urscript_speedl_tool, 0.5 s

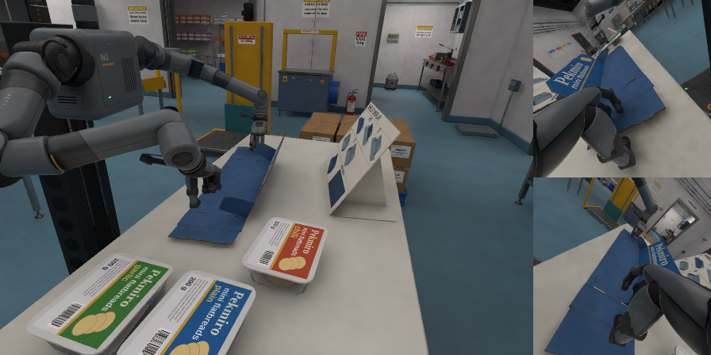R -158 394 714, 2 100 6, 27 -6 96, 28, tips 17 16 108, 27 77 109, 6 44 75, -13 40 66. L -40 470 1329, -1 99 -14, 4 14 99, 28, tips 17 -16 108, 27 -77 109, 6 -44 75, -13 -41 67. Base. Camera 476, 1 42 91, 100 -3 0

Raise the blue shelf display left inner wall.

speedl(in_tool([-0.028, -0.126, 0.091, -0.13, 0.01, 0.06]), a=5) # right
rq_move(180) # right
set_thumb([0.000, 0.000, 0.000]) # right
set_index([0.000, 0.000, 0.000]) # right
set_middle([0.000, 0.000, 0.000]) # right
set_ring([0.000, 0.000, 0.000]) # right
speedl(in_tool([0.000, 0.000, 0.004, 0.00, 0.00, 0.00]), a=5) # left
rq_move(180) # left
set_thumb([0.000, 0.000, 0.000]) # left
set_index([0.000, 0.000, 0.000]) # left
set_middle([0.000, 0.000, 0.000]) # left
set_ring([0.000, 0.000, 0.000]) # left
set_base([0.000, 0.000, 0.000])
